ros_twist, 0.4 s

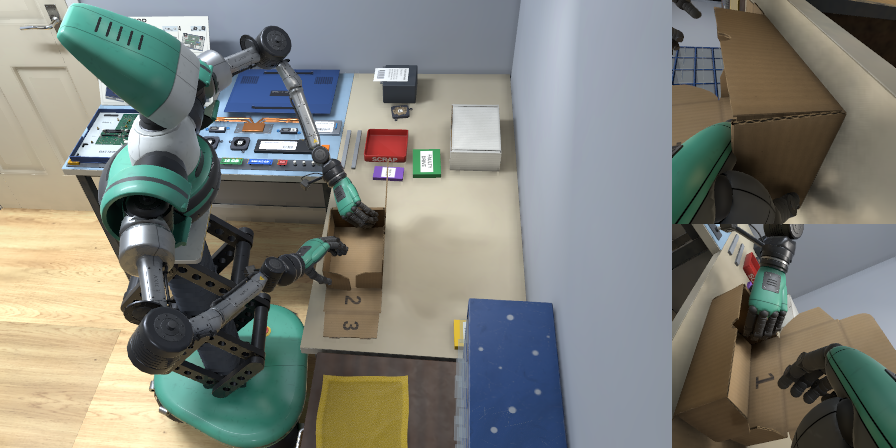R 377 -124 916, 54 13 -83, 27 91 32, 60, tips 15 9 124, 21 84 126, 4 85 125, -13 85 122, -27 87 109. L 470 112 824, 71 -3 -71, 6 100 2, 4, tips 15 -40 123, 20 -58 125, 4 -58 125, -13 -59 121, -27 -59 109. Base. Camera 505 -1159 2170, -7 68 -73, 100 1 -9

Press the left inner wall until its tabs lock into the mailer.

right_twist: {linear: {x: -0.025, y: -0.076, z: -0.005}, angular: {x: 0.28, y: 0.26, z: 0.03}}
right_gripper: {position: 0.060}
right_thumb: {thumb_x: 0.000, thumb_y: 0.000, thumb_z: 0.000}
right_index: {index_x: 0.000, index_y: 0.000, index_z: 0.000}
right_middle: {middle_x: 0.000, middle_y: 0.000, middle_z: 0.000}
right_ring: {ring_x: 0.000, ring_y: 0.000, ring_z: 0.000}
right_little: {little_x: 0.000, little_y: 0.000, little_z: 0.000}
left_twist: {linear: {x: 0.000, y: 0.000, z: 0.003}, angular: {x: 0.00, y: 0.01, z: 0.00}}
left_gripper: {position: 0.000}
left_thumb: {thumb_x: 0.000, thumb_y: 0.000, thumb_z: 0.000}
left_index: {index_x: 0.000, index_y: 0.000, index_z: 0.000}
left_middle: {middle_x: 0.000, middle_y: 0.000, middle_z: 0.000}
left_ring: {ring_x: 0.000, ring_y: 0.000, ring_z: 0.000}
left_little: {little_x: 0.000, little_y: 0.000, little_z: 0.000}
cmd_vel: {linear: {x: 0.000, y: 0.000}, angular: {z: 0.000}}
